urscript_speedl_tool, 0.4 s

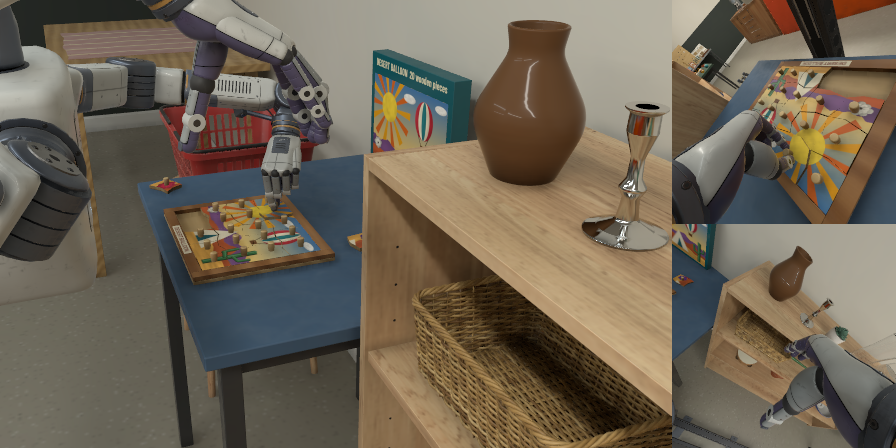R -79 205 652, 0 100 0, 93 0 37, 96, tips 15 -12 123, 21 106 124, 4 106 125, -13 107 122, -28 104 102. L -125 585 1385, 0 100 0, 13 0 99, 1, tips 15 -37 124, 16 -60 125, 7 -45 63, -10 -42 56, -22 -42 51. Camera 624, 0 42 91, 100 0 0

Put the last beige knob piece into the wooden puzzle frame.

speedl(in_tool([0.000, 0.000, 0.000, 0.00, 0.00, 0.00]), a=5) # right
rq_move(0) # right
set_thumb([0.000, 0.000, 0.000]) # right
set_index([0.000, 0.000, 0.000]) # right
set_middle([0.000, 0.000, 0.000]) # right
set_ring([0.000, 0.000, 0.000]) # right
set_little([0.000, 0.000, 0.000]) # right
speedl(in_tool([-0.001, 0.001, 0.009, 0.00, 0.00, 0.00]), a=5) # left
rq_move(255) # left
set_thumb([-0.002, 0.017, 0.006]) # left
set_index([-0.003, -0.016, 0.005]) # left
set_middle([0.000, 0.000, 0.000]) # left
set_ring([0.000, 0.000, 0.000]) # left
set_little([0.000, 0.000, 0.000]) # left
